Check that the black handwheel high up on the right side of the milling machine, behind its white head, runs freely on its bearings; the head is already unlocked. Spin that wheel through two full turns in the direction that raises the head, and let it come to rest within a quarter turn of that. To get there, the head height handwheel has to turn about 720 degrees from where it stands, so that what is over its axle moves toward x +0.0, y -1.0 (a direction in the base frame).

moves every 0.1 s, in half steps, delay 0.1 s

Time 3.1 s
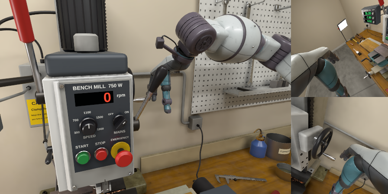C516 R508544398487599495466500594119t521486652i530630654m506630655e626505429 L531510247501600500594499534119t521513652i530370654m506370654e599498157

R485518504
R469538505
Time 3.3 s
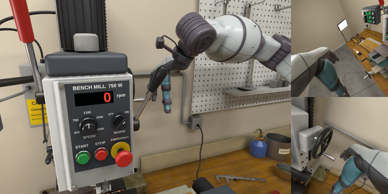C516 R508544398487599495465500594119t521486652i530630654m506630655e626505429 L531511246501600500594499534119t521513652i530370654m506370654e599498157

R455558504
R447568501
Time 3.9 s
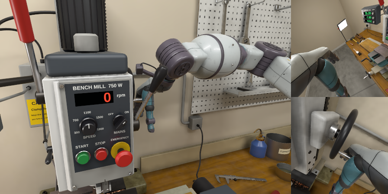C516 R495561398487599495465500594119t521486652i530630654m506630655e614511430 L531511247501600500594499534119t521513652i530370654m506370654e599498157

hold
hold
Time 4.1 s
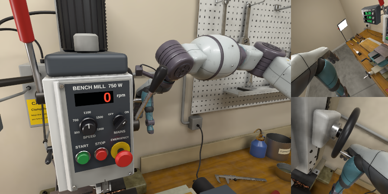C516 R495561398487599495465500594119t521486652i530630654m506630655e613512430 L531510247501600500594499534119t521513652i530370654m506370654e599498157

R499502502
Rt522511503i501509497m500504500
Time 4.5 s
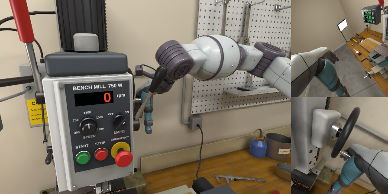C516 R495562398487599495465500594119t535492654i530635652m506633655e613512430 L531511247501600500594499534119t521513652i530370654m506370654e599498157

Rt546606450i506538470m501547477
Rt495597444i505523479
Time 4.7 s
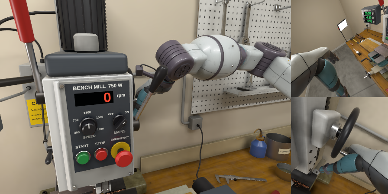C516 R495561398487599495466500594092t594547639i534659638m506660647e613512430 L531511247501600500594499534119t521513652i530370654m506370654e599498157

Rt473562463m500516488
Rt486523484i501500500m500508492
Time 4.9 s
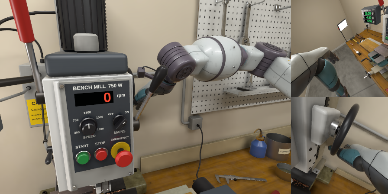C516 R496563398487599496465499594053t592605608i537675623m506683633e614512430 L531510247501600500594499534119t521513652i530370654m506370654e599498157

R494492498499502502500t493512491i499479516m500494505
R491492496t487504501i495416523m500437527
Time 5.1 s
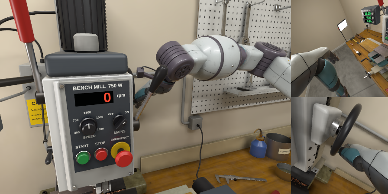C516 R497562398490599496463500593054t589606609i538675623m506687629e613512430 L531510247501600500594499534119t521513652i530370654m506370654e599498157

Rt479490511i493383483m501378502
Rt465477515i494407443m501383449
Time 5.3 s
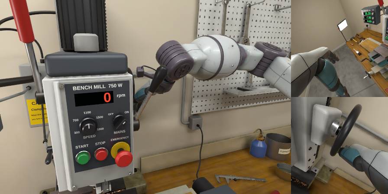C516 R496562398489599495463501593003t581608612i534617647m506645653e613512430 L531510247501600500594499534119t521513652i530370654m506370654e599498157

Rt473476513i498461443m501433430
Rt483483508i499494472
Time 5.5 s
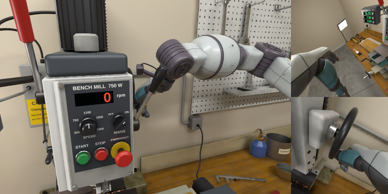C516 R496561399487599493465501593000t558594622i530552599m507555612e614512430 L531510247501600500594499534119t521513652i530370654m506370654e599498157

Rt492492502i500500491m500498486
Ri499500494m500500492
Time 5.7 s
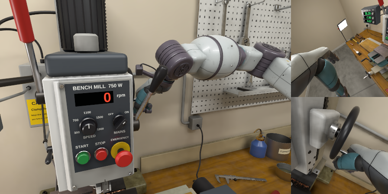C516 R495562398487599494465502594000t548584626i530551586m508549587e614512430 L531511247501600500594499534119t521513652i530370654m506370654e599498157

Rt499497501i500501493m500501494
Rt499499500i500501493
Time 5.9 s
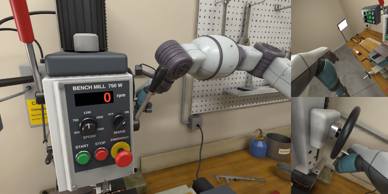C516 R495562398487599494465502594000t548582626i530552583m508549583e613512430 L531511247501600500594499534119t521513652i530370654m506370654e599498157

R504498491t499499500i500501493
R509498470506500502500
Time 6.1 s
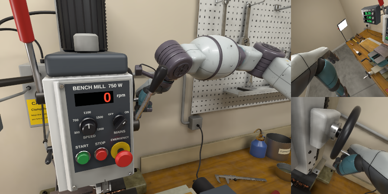C516 R495562398488599494465502594000t548579627i530554580m508550580e613512430 L531511247501600500594499534119t521513652i530370654m506370654e599498157

R517496448t498501499i500500496
R522474439506500502500i500500497
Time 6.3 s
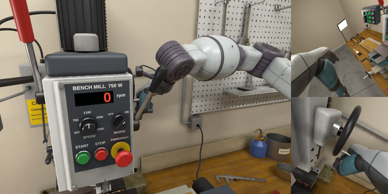C516 R496562395487599494466501594000t548579627i530554577m508550580e613512430 L531511247501600500594499534119t521513652i530370654m506370654e599498157

R520450445
R514432461i501499498
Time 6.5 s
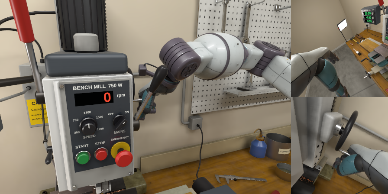C516 R498559389487599495466500594000t547579627i530555576m508550580e612511429 L531511247501600500594499534119t521513652i530370654m506370654e599498157

R508422479i501499499
R503418500
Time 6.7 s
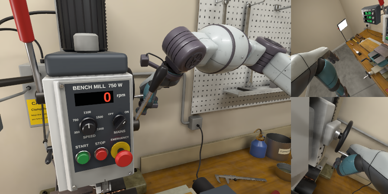C516 R499552386487599496466500594000t547579627i530554576m508550580e611507427 L531511247501600500594499534119t521513652i530370654m506370654e599498157

R494422518i500499500
R486430544i500498500
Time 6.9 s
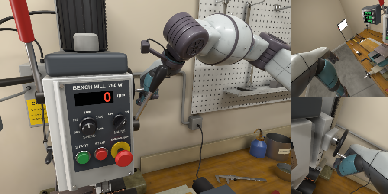C516 R499544385487599497465499594000t547577628i530553576m508550580e612504426 L531511246501600500594499534119t521513652i530370654m506370654e599498157

R480446565i500498501
R474472580t499503498
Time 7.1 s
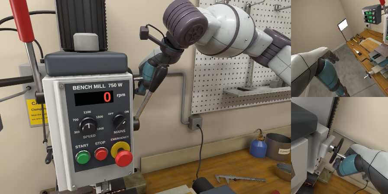C516 R498536389486599499465496594000t547577628i530551576m508550580e612501424 L531510245501600501594499534119t521513652i530370654m506370654e599498157

R470496587i500501503
R470520582
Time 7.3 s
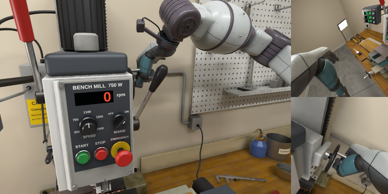C516 R495533397486599499465496594000t548576628i530550577m508550580e613501424 L531510246501600501594499534119t521513652i530370654m506370654e599498157

R473536572
R478552558e500534517
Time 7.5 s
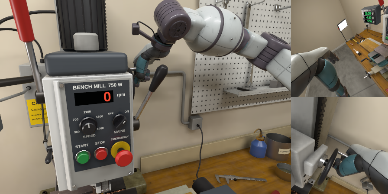C516 R492536405487599498465497594000t548577628i530550577m508550580e613504426 L531511247501600500594499534119t521513652i530370654m506370654e599498157

R483566544i500502503
R492576529
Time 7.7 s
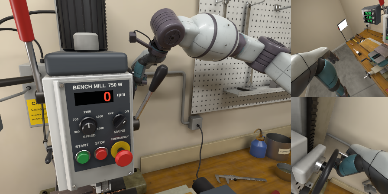C516 R490541410487599498465497594000t548577628i530550578m508550580e613507428 L531511246501600500594499534119t521513652i530370654m506370654e599498157

R497578510
R507582483i500500502
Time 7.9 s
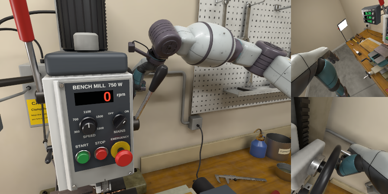C516 R489548413487599496465499594000t548578628i530552578m508550580e613511430 L531510247501600500594499534119t521513652i530370654m506370654e599498157

R516580455
R521558436i500500501
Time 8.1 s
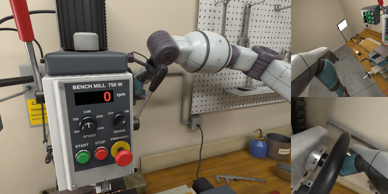C516 R490557412488599494465502594000t548578628i530552578m508550580e613515431 L531511248501600500594499534119t521513652i530370654m506370654e599498157

R526538430
R528518427
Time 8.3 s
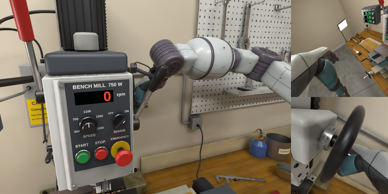C516 R492562405487599495466501594000t547578628i530552578m508550580e613516432 L531511247501600500594499534119t521513652i530370654m506370654e599498157

R528500427
R526480430
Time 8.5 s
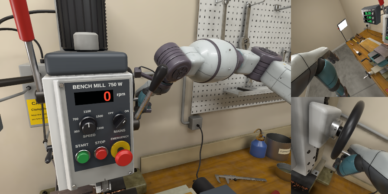C516 R495563398487599495466500594000t547578628i530552578m508550580e612516432 L531510247501600500594499534119t521513652i530370654m506370654e599498157

R522462435
R517444448e492460480
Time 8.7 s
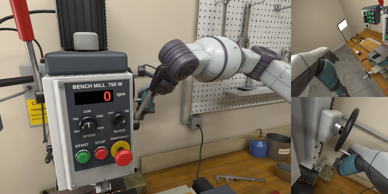C516 R497560391487599495466500594000t547578628i530553578m508550580e611515431 L531511247501600500594499534119t521513652i530370654m506370654e599498157

R513428465i500499502
R508420486
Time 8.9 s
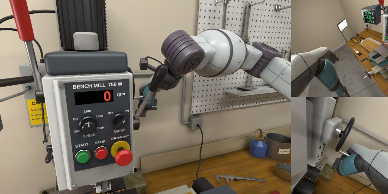C516 R499554387487599496466500594000t547578627i530553578m508550580e610512429 L530511247501600500594499534119t521513652i530370654m506370654e599498157

R502420504e519442474
R491424526e527434470
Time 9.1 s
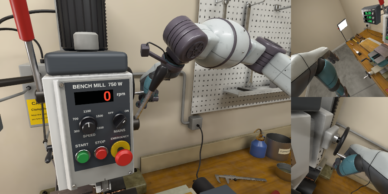C516 R499547385487599496465500594000t548577628i530551579m508550580e610508427 L531511247501600500594499534119t521513652i530370654m506370654e599498157

R485430548i501501501e522456479
R478452571
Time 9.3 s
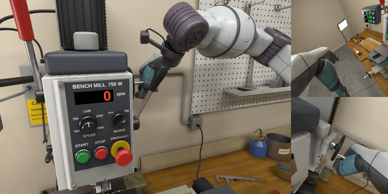C516 R498538387487599498465497594000t548577628i530550579m508550580e613500424 L531511245501600501594499534119t521513652i530370654m506370654e599498157

R471478585i501502502
R468506588i500503502
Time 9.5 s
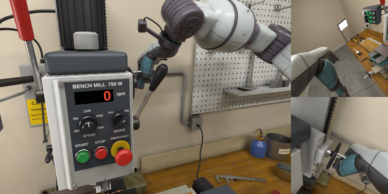C516 R496533394486599499465496594000t548577628i530550579m508550580e614498423 L531510245501600501594499534119t521513652i530370654m506370654e599498157

R470524579i500503502
R476540564
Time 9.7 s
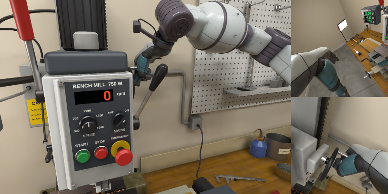C516 R493534403487599498465497594000t548577628i530551579m508550580e614500424 L531511247501600500594499534119t521513652i530370654m506370654e599498157

R483554552
R486568539
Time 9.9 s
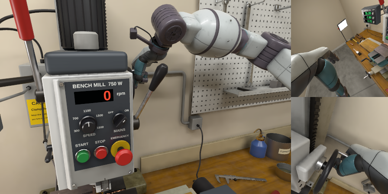C516 R491539408487599498465497594000t548578628i530552579m508550580e614504426 L531511246501600500594499534119t521513652i530370654m506370654e599498157

R492576524
R501580498i500499500
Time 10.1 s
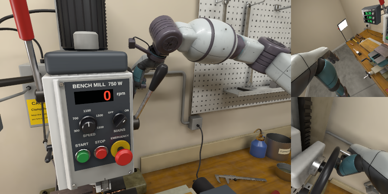C516 R489545413486599497465498594000t548578627i530553580m508550580e614508428 L531510246501600500594499534119t521513652i530370654m506370654e599498157

R510586473t498503498
R517574448
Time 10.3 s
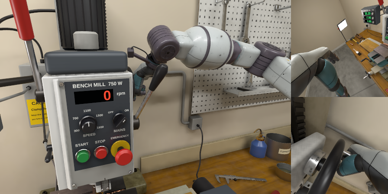C516 R490553413488599494465502594000t548578627i530553579m508550580e613511430 L531511247501600500594499534119t521513652i530370654m506370654e599498157

R523552438t499502499e501496498
R526528430
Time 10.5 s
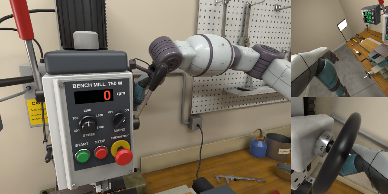C516 R491560408488599494465501594000t547578627i530553579m508550580e613514431 L531511247501600500594499534119t521513652i530370654m506370654e599498157

R526506430
R518498454
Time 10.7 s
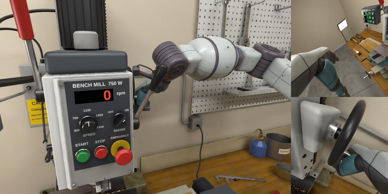C516 R494562401487599495465500594000t547578628i530553579m508550580e613513431 L531510247501600500594499534119t521513652i530370654m506370654e599498157

R508500479
hold
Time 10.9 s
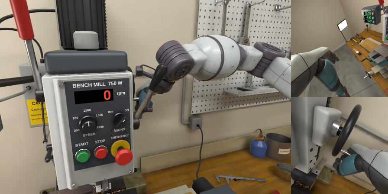C516 R495562397487599495466500594000t547578628i530553579m508550580e613512430 L531510247501600500594499534119t521513652i530370654m506370654e599498157

R501504496
Ri500499501
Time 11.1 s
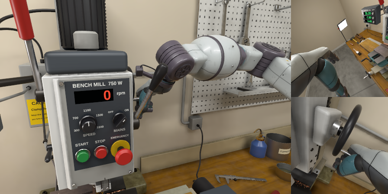C516 R495562397487599495466500594000t547578628i530553579m508550580e613512430 L531511247501600500594499534119t521513652i530370654m506370654e599498157

Rt498495505i500493515m500499505
Rt496474520i500499548m500501528
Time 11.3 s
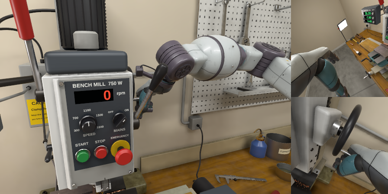C516 R495562397487599495466500594000t547578628i530552580m508550580e613512430 L531510247501600500594499534119t521513652i530370654m506370654e599498157

Rt485439527i501536572m499532563
Rt478427517i504579560m498572565
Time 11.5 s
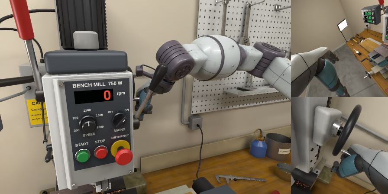C516 R495562397487599495466500594000t548557643i529545608m508548600e613512430 L531510247501600500594499534119t521513652i530370654m506370654e599498157

Rt482441504i500572528
Rt487466496i499540500m499543510
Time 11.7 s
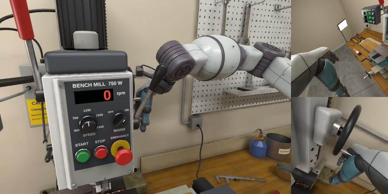C516 R495561397487599496466499594071t531509657i532605658m506597652e613512430 L531510247501600500594499534119t521513652i530370654m506370654e599498157

Rt493486496i498514496m500521500
hold
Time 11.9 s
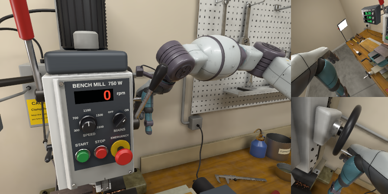C516 R495561397486599496466499594112t524490653i530625655m506620655e613512430 L531510247501600500594499534119t521513652i530370654m506370654e599498157

hold
hold
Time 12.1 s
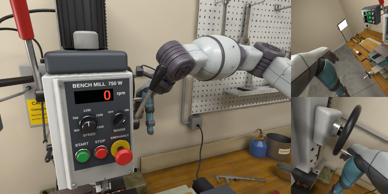C516 R495561397486599496466499594119t522487652i530626655m506629655e613512430 L531510247501600500594499534119t521513652i530370654m506370654e599498157

R512488501m500501500
R526470504
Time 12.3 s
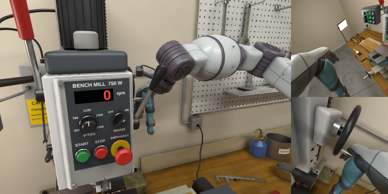C516 R496561397487599496466499594119t522487652i530626655m506630655e613512430 L531511247501600500594499534119t521513652i530370654m506370654e599498157

R541448508
R551434507
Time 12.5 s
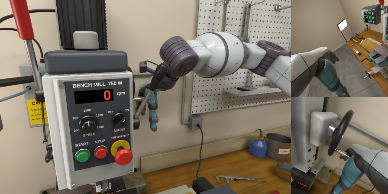C516 R499557397487599496465499594119t521487652i530626655m506630655e616511430 L531511247501600500594499534119t521513652i530370654m506370654e599498157

R558426505
R556430501500498497500
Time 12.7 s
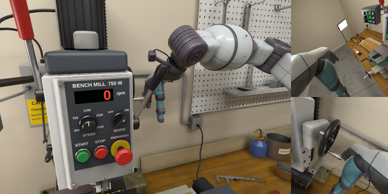C516 R505550398486599497465498594119t521487652i530626655m506630655e621508430 L531510247501600500594499534119t521513652i530370654m506370654e599498157

R546444501
R533460499
